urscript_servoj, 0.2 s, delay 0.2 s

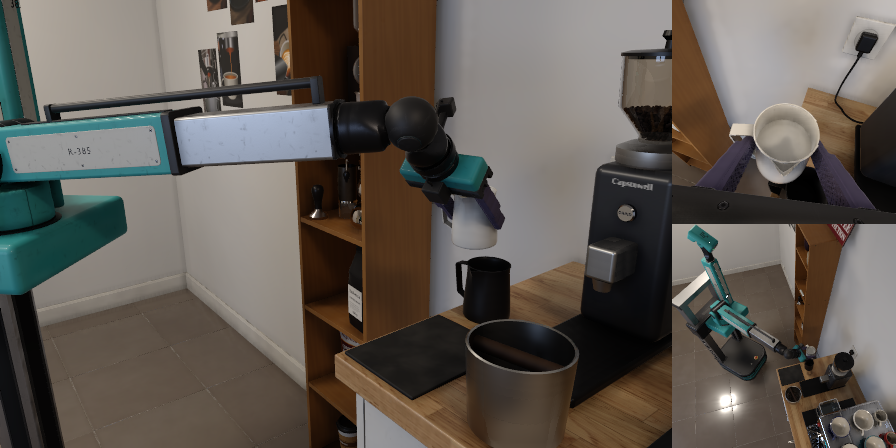R joints 8 95 227 45 -76 -69, 891 68 1072, 38 64 -67, 85 -53 -2, 75. Torso joints 670. Camera 819 -875 1347, -17 94 -30, 99 17 -3
servoj([0.1393, 1.6523, 0.227, 0.7848, -1.3311, -1.2104])
rq_move(106)
set_torso([0.670])

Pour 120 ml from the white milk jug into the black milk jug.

servoj([0.1695, 1.5794, 0.236, 1.0557, -1.2445, -1.3646])
rq_move(125)
